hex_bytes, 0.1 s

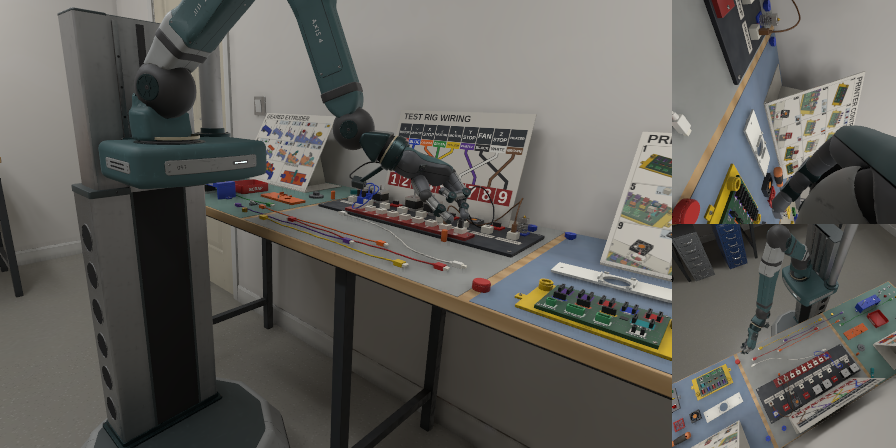R 213 173 692, 39 68 -62, 90 -13 43, 8, tips 15 30 125, 15 64 125, 6 43 74. Base. Camera 297, 1 27 96, 100 -3 0

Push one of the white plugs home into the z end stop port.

8D289581B7BF7A474CEA9800800800800800800800800800800800800
